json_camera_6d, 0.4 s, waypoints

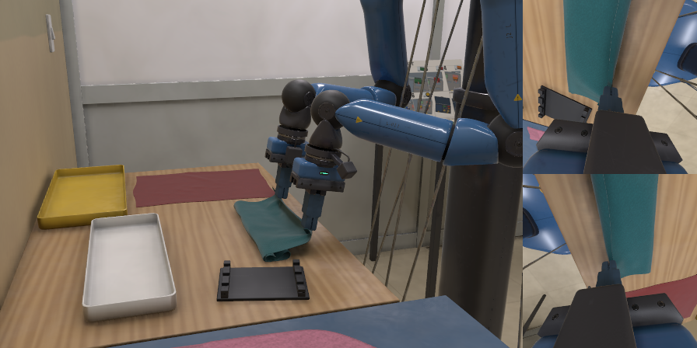R 47 42 1225, -16 96 24, -96 -9 -28, 1. L 94 95 1037, -16 96 23, 96 9 27, 1. Base. Camera 434, -1 -96 -28
{"right": {"position": [0.047, 0.042, 1.225], "rotation": [0.244, 0.270, -0.931, -0.956, -0.091, -0.277], "gripper": 0.001}, "left": {"position": [0.094, 0.095, 1.037], "rotation": [-0.241, -0.266, 0.933, 0.957, 0.094, 0.274], "gripper": 0.001}, "base": [0.000, 0.000, 0.000]}

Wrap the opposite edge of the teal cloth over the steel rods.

{"right": {"position": [0.067, 0.064, 1.237], "rotation": [0.244, 0.268, -0.932, -0.957, -0.090, -0.277], "gripper": 0.020}, "left": {"position": [0.115, 0.118, 1.049], "rotation": [-0.241, -0.267, 0.933, 0.957, 0.093, 0.274], "gripper": 0.020}, "base": [0.000, 0.000, 0.000]}
